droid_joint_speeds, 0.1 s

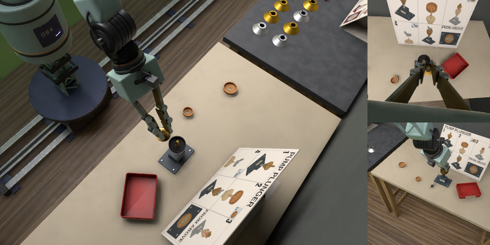R joints 7 35 111 -16 3 -162, 905 -116 1047, 51 -8 -86, -16 -99 0, 21. Torso joints 163. Camera 1167 -403 1896, -24 37 -90, 78 62 5

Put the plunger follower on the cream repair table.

[0.08, 0.16, 0.23, -0.51, -0.33, 0.31, 1.00, 0.000]
